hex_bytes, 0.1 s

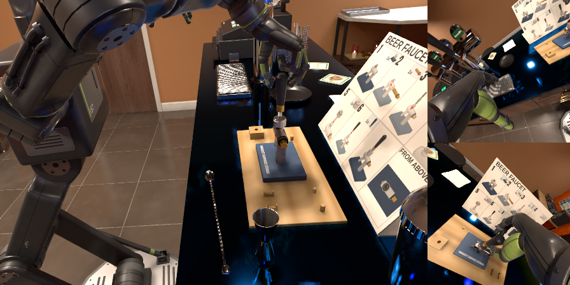R 127 235 619, -1 100 0, 100 1 2, 30, tips 15 24 124, 24 69 125, 7 69 125, -10 41 64, -21 39 57. L -152 157 1000, 0 100 0, -99 0 -14, 96, tips 15 12 123, 21 -106 124, 4 -106 125, -13 -107 122, -28 -104 102. Base. Camera 1406, -4 53 85, 100 8 0

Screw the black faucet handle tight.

7F97FE7FB8018015B1B148008008008008008008008008008008008008008008008068007FF800800800000800800800800800800800800800800800800800800800800800800
